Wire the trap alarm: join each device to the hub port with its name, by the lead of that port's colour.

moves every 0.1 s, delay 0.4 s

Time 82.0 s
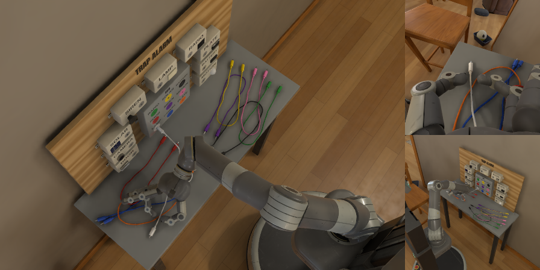C567 R473860323456554428411486544019t500478658i530625657m500520660r470625657e562770313

R492513483
R493512485
R495509490
R498505496
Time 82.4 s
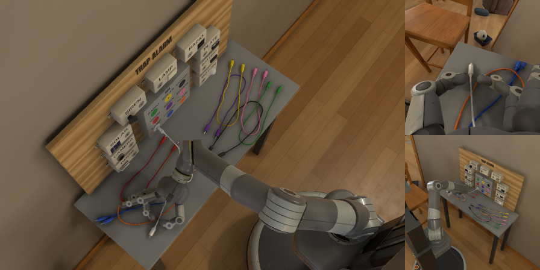C567 R471863320456554428411486544019t500478658i530625657m500520660r470625657e561771312

hold
hold
hold
Rt500505500m500496500
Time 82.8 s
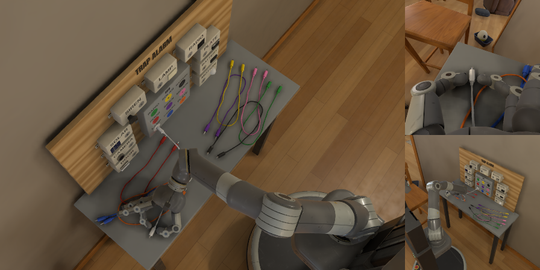C567 R468867315456554428411486544019t500478658i530625657m500520660r470625657e559774309

Rm500495500
Rt500505500m500495500
Rt500504500m500495500
Rm500495500
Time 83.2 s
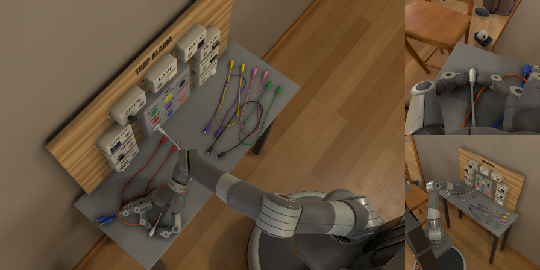C567 R468867314456554428411486544019t500478658i530625657m500520660r470625657e559774309

Rt500503500m500495500
Rt500501499m500497498
Rt500506496i500497503m500489494r500495505
Rt500510494i500493506m500483490r500493506
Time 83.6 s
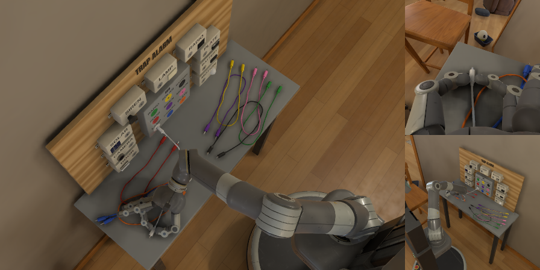C567 R468868314456554428411486544007t500483658i530625657m500514660r470625657e559774309

Rt500511494i500491507m500482489r500493506
Rt500512493i500492506m500480488r500490508
Ri500492506r500490508
Ri500492505r500490507
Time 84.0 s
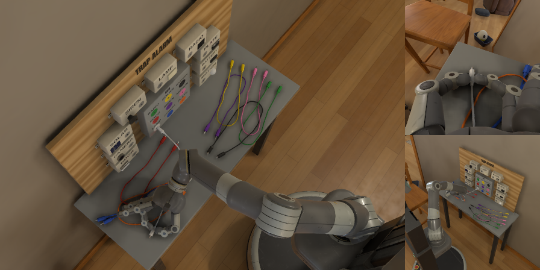C567 R468867314456554428411485544006t500484658i530623658m500513660r470624657e559774309

Ri500492505
Ri500492505r500492506
Rt500513492i500492505
Ri500492505
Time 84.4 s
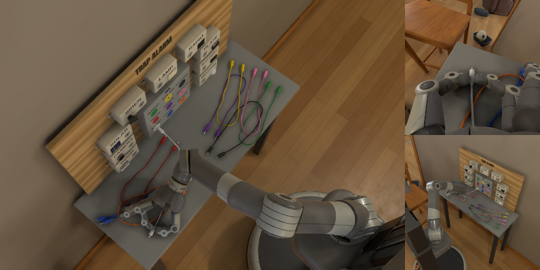C567 R468867315455554429412484544006t500484658i530613667m500513661r470617664e559774309

hold
R501500499499500498500t500515491i500497501m500477485e498503497
R502488500499502497500t500518488m500471479
R504473502500506496500t500519488
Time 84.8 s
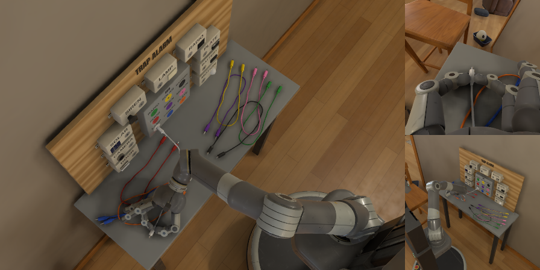C567 R468867315455554429412484544006t500484658i530603673m500513661r470615665e559774309

R510458508502514495500t500519487i500497501m500470478
R516452512504521494500e548461474
R519456515504523493500e551465474
R518462517503523494500
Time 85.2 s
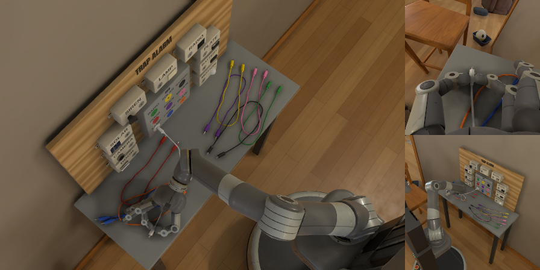C567 R469863315454555430413485546005t500484659i530598675m500513661r470610669e560773307

R517467518502523494500e551471489
R518469518501522495500e553471502
R519472520501521496500e556471516
R517476518501518497500e553476524
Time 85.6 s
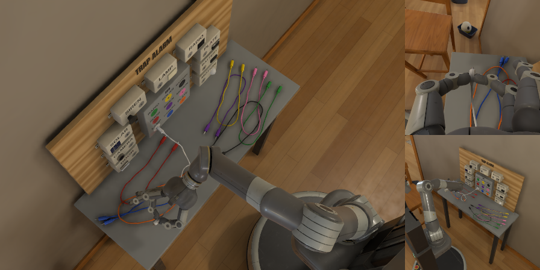C567 R475845321440562449430490570005t500484659i530595676m500513661r470608670e579758298

R511483513501512498500e537485522
R506490508500507499500e523492516
R505493507500506499500e518494514
R506492507501506499500t500517489i500498501m500473481r500499501e518494516
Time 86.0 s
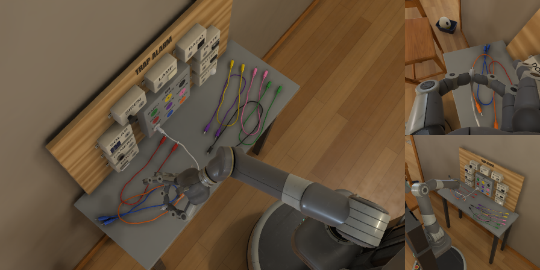C567 R483832330431567471455493589005t500484659i530595676m500513661r470608670e602745299

R506492506501505499500t500516490m500474483e519494520
R506494506500505499500t500517488m500472480e519495526
R507497507499506498500t500515490m500475483e522496540
R506494507500506499500t500512493i500496502m500480488r500498501e524499549
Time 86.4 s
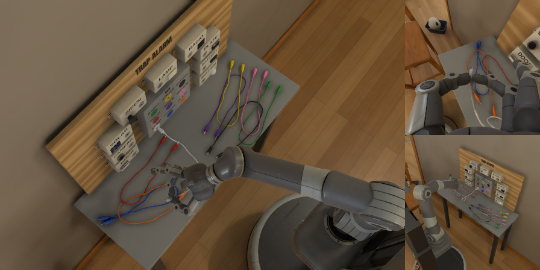C567 R486827334430568480467493594005t500484659i530595676m500513661r470608670e615740308

R504490507500506500500t500511493i500497501m500481488e520500536
R504489507500506500500t500513492i500499500m500478486e515500517
R507490509500508500500t500511493m500483489r500497501
R510488513499510500500t500510494i500502499m500484490
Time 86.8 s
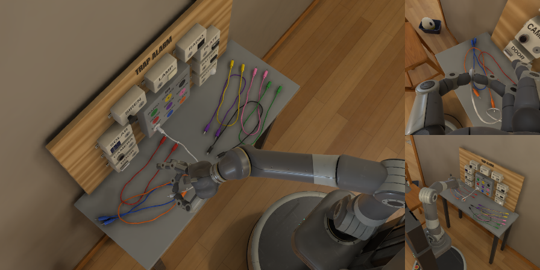C567 R489825337430569486475494597005t500484659i530593677m500513661r470607671e624738321

R511485515499511500500i500502499m500483489r500497502
R511486515500511500500t500512492i500502499m500480487r500495502e517501502
R511486515500511500500t500515491i500502499m500476484r500496502e516501502
R512484518499513500500t500517489m500473481r500499500e516501498
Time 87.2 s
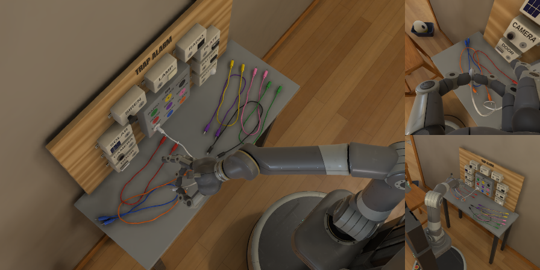C567 R491820341428569493485494599005t500484659i530591677m500513661r470603673e632738332

R513481521499515500500t500518488m500471479r500498501
R514480524500516501500t500519487m500470478
R514478528500518502500r500497501
R514473537500521502500
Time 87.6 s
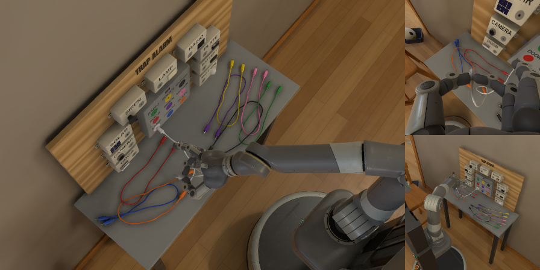C567 R496813348427569505502495600005t500484659i530593676m500513661r470598675e640738333

R512468546500523503500
R504468552501523505500
R492470554502520506500
R479474554502515506500
